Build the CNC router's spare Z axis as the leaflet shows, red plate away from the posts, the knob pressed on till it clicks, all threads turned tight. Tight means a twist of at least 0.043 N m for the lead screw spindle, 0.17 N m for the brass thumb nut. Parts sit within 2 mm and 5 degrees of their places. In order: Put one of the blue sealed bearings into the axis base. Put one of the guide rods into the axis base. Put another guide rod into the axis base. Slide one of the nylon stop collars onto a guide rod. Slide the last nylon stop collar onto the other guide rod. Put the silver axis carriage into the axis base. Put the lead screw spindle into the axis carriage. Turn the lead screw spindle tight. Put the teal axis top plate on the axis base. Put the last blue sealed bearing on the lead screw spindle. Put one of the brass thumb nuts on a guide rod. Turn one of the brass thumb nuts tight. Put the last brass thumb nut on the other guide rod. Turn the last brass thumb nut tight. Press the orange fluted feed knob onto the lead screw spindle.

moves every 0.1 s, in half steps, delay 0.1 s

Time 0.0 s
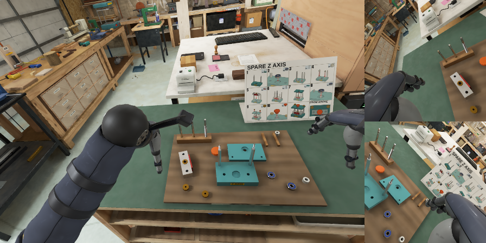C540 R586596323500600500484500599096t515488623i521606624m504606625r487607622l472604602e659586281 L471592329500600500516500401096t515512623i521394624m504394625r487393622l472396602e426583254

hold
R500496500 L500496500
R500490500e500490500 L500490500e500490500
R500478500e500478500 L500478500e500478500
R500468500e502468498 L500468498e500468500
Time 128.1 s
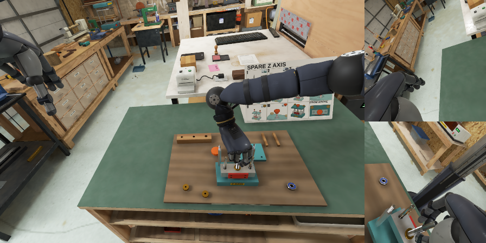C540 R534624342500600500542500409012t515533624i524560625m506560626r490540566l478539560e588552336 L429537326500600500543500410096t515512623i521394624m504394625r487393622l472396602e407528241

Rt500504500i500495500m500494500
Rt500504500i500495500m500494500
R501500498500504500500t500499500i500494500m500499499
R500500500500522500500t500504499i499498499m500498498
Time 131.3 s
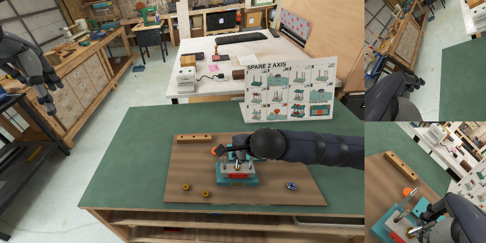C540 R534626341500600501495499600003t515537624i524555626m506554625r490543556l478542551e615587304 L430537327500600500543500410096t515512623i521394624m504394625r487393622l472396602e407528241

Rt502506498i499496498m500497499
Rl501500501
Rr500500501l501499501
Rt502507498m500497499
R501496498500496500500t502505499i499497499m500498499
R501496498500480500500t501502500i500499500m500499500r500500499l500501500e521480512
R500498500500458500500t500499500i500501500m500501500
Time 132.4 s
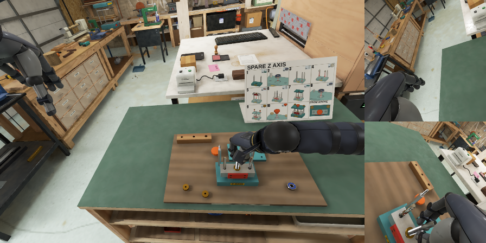C540 R534625341501600501443500582010t515533625i525558626m506558626r490543556l478542551e630573309 L430537326500600500543500410096t515512623i521394624m504394625r487393622l472396602e407528241

R500500500499404502500r500498506l500499503e529420539
R499498502499412502500r500499504l501498505e510416550
R501500503499420502500l500499503e494420553
R503500503497428501500r500500502e482440545
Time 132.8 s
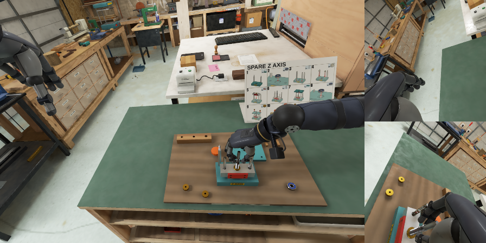C540 R534625341501600501403500526016t515531624i524563626m506563626r490541561l479540555e632556319 L430537326500600500543500410096t515512623i521394624m504394625r487393622l472396602e407528241

R503500503498432499500l500500502
R501500503500426500500r500500502
R500500500498416499500r500500502
R497498501498408499500r500500502l500500502
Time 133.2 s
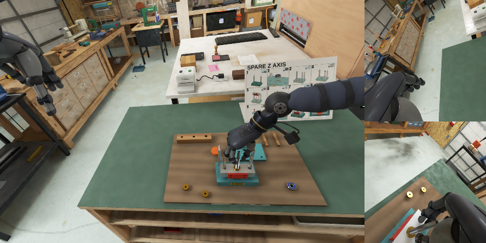C540 R535626342500600501404501473017t515531624i524563626m506563626r490541563l478540557e626553325 L430537326500600500543500410096t515512623i521394624m504394625r487393622l472396602e407527241

R496500501500402500500
R498500499500398500500r500500502e418508535
R498500499499396497500r500499501l501499501
R499500502501396498500r500499501
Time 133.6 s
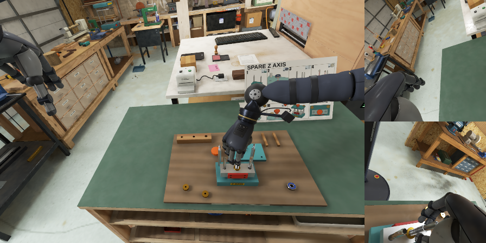C540 R534625342499600501447500415017t515531624i524563626m506563626r490541565l478540559e609556332 L429537327500600500543500410096t515512623i521394624m504394625r487393622l472396602e407528241

R500500500501396498500
R500500500501400496500e416492518
R500500500501418496500
R500500500501442496500
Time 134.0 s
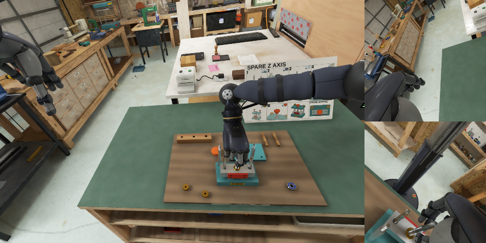C540 R534625342499600500518501402017t515531624i524563626m506563626r490540566l479539560e593555335 L429537327500600500543500410096t515512623i521394624m504394625r487393622l472396602e407528241

R501500498501470498500
R502500501501490498500
R502500501
hold
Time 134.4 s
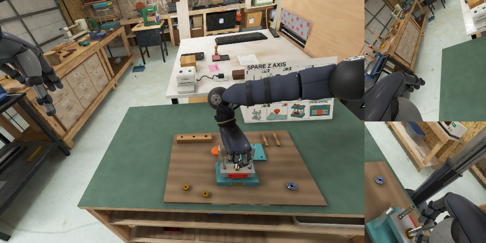C540 R534625342500600500537500407017t515531624i524563626m506563626r490540566l479539560e590555335 L429537326500600500543500410096t515512623i521394624m504394625r487393622l472396602e407528241

hold
hold
R500502500
hold
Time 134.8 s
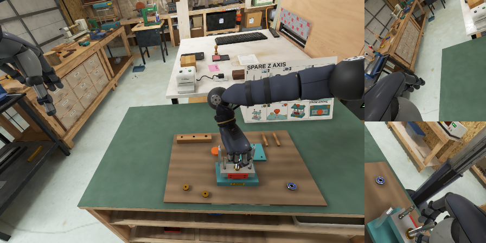C540 R534625342500600501537501407017t515531624i524563626m506563626r490540566l479539560e589555335 L429537326500600500543500410096t515512623i521394624m504394625r487393622l472396602e407528241

hold
hold
Rt500505500i500494500m500494500
hold
Rt500505500i500494500m500494500
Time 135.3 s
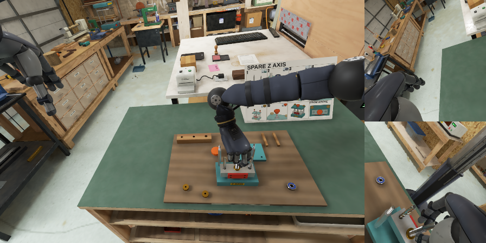C540 R534626342500600501537501407009t515534625i524559626m506558626r490540566l479539560e589555335 L429537326500600500543500410096t515512623i521394624m504394625r487393622l472396602e407528241

Rt500505500i500494500m500494500
Rt500500499i500494500m500498500
R500500500497502501500t500502499i500498499m500497498
R502500501497520501500t500507497i499498498m500496497r500500499l500500499
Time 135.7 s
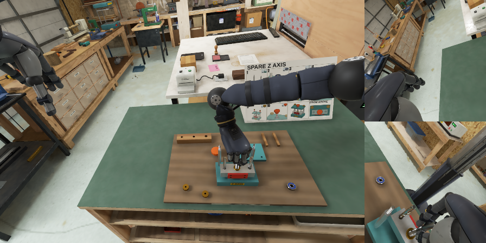C540 R534626342500600500536500407006t515534625i524554626m507556626r490540566l479539560e590555335 L429537326500600500543500410096t515512623i521394624m504394625r487393622l472396602e407528241

R501500503500544500500t501512497i499498498m499495497r500500497l500500497e528500497
R500500500500568500500t501509498i499498499m499496498l501500497
R503500499500584500500m499495498r500500497
R503500499500596500500i499496499r500500497l501501497e582504482
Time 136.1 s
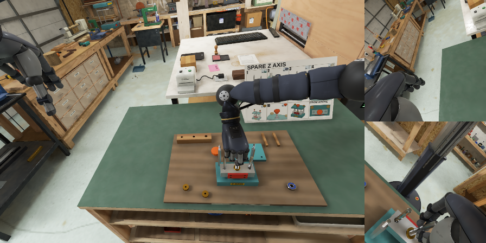C540 R534626342500600500490500400004t515537624i524555625m506556626r490540563l479539557e599556334 L429537327500600500543500410096t515512623i521394624m504394625r487393622l472396602e407527241

R503500499500604500500t501509498m500494498
R503500499501606503500t501510497m500494497r500500497l500500498
R503500499501604503500r500500497l500500498e592492466
R503500499499600502500l500500498
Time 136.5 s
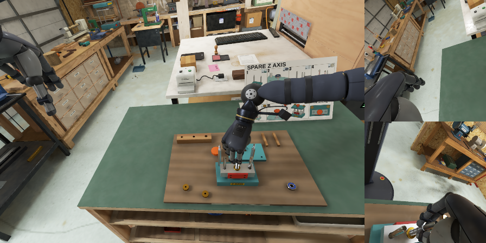C540 R534626342500600500423500436003t515537624i524555626m506556626r491540559l479539554e618556328 L429537326500600500543500410096t515512623i521394624m504394625r487393622l472396602e407528241

R501500498500594500500i499495498r500501498l500501498
R501500498502586501500
R501500496502578501500
R499500496499572502500r499501499l500501499e533510473
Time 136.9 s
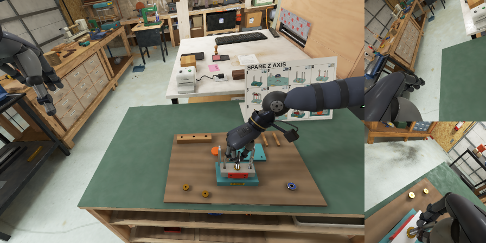C540 R534626342501600500400501496003t515537624i524554625m506556626r491541558l479540552e630553322 L429537326500600500543500410096t515512623i521394624m504394625r487393622l472396602e407528241

R499500496499572502500e524542462
R499500497502576501500e516568448
R499500497503580499500r500501499l500501499e502588439
R498500499503592499500e483596439
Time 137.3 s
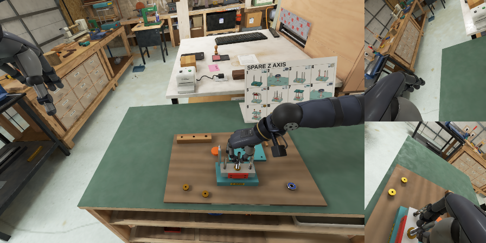C540 R534626341500600499413500549003t515537624i524554625m506556626r490542557l478541551e633566312 L430537327500600500543500410096t515512623i521394624m504394625r487393622l472396602e407527241

R500500500503602499500
R498500499503606499500
R498500499501602498500
R498498499501586498500
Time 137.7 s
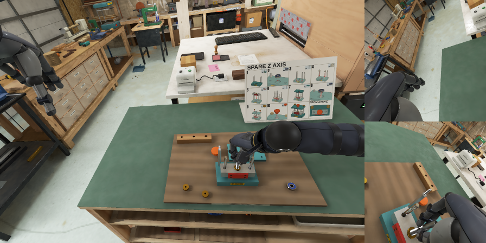C540 R534627341499600499470500596003t515537624i524554625m506556626r490542556l478542551e622584303 L429537326500600500543500410096t515512623i521394624m504394625r487393622l472396602e407528241

R500498500501566498500
R501498498501538498500
Rt501508498i499497499m500494498r500501500
Rt501506498m500495498l500500501
